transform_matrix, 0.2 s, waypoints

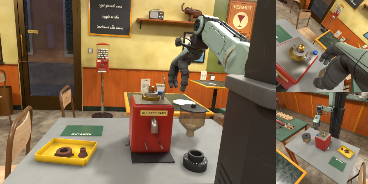R 473 134 288, 0 0 -100, 92 38 1, 59, tips 19 17 148, 31 95 150, 8 95 150, -14 49 79. Camera -325 216 418, 97 11 -21, 12 -99 5
matrix: -0.384 0.923 0.005 0.473 0.923 0.384 0.005 0.134 0.002 0.006 -1.000 0.288; gripper: 0.059; thumb: 0.019 0.017 0.148; index: 0.031 0.095 0.150; middle: 0.008 0.095 0.150; ring: -0.014 0.049 0.079

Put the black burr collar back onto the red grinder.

matrix: -0.734 0.679 0.003 0.444 0.679 0.734 0.001 0.093 -0.001 0.003 -1.000 0.265; middle: 0.008 0.094 0.150
